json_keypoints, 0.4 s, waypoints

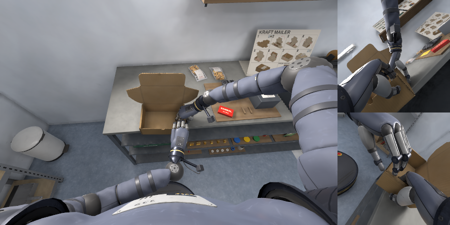R 484 -117 843, 0 0 -100, -3 100 0, 8, tips 14 41 124, 20 65 125, 4 63 122, -13 62 121, -27 64 109. L 420 -95 895, 74 -12 -66, -63 25 -74, 30, tips 15 -24 125, 18 -70 125, 4 -69 125, -12 -70 122, -28 -72 109. Base. Head -4 56. Camera 115 -3 1501, 56 -4 -83, -6 -100 0
{"right": {"points": [483.7, -116.4, 962.7, 484.5, -130.9, 842.8, 483.8, -102.5, 842.7], "thumb": [14.2, 40.5, 123.6], "index": [20.0, 64.7, 125.1], "middle": [4.3, 63.3, 122.3], "ring": [-12.6, 61.7, 120.7], "little": [-27.0, 64.2, 109.0]}, "left": {"points": [331.7, -80.7, 974.4, 404.6, -88.5, 876.1, 436.0, -100.8, 913.2], "thumb": [15.1, -24.4, 124.7], "index": [18.3, -70.3, 125.5], "middle": [4.0, -68.8, 125.4], "ring": [-12.4, -69.5, 122.0], "little": [-27.6, -71.8, 109.4]}, "base": [0.0, 0.0, 0.000], "head": [-0.063, 0.978]}

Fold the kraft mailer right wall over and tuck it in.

{"right": {"points": [487.5, -117.2, 960.7, 487.7, -129.9, 840.8, 487.1, -105.0, 840.7], "thumb": [14.7, 42.1, 123.1], "index": [20.0, 62.5, 125.1], "middle": [4.2, 59.0, 121.5], "ring": [-12.6, 60.6, 120.7], "little": [-27.0, 64.3, 108.9]}, "left": {"points": [341.0, -81.0, 959.2, 414.3, -87.1, 862.9, 437.2, -96.3, 887.1], "thumb": [15.2, -24.3, 124.8], "index": [19.7, -41.7, 115.9], "ring": [-12.4, -70.2, 121.9], "little": [-27.9, -72.5, 109.6]}, "head": [-0.061, 0.978]}
